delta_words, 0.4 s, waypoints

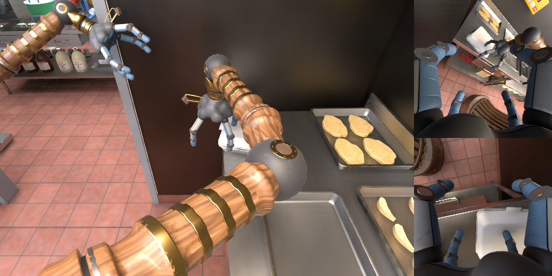R 16 606 718, -3 99 11, 83 -3 56, 171, tips 0 -95 179, 94 0 179, -1 96 178, -94 0 179. L -272 372 878, 82 54 -19, 53 -84 -12, 160, tips 0 89 179, 89 0 179, 0 -90 179, -90 0 179. Camera 1606, -1 66 75, 100 2 0

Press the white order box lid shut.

R left 2 down 25 away 1 tipnear 1 tipleft 1 close 8t500500500i500500500m503498501r500500500 L right 1 down 1 away 1 tipaway 0 open 1t500501500i500500500m500500500r500500500
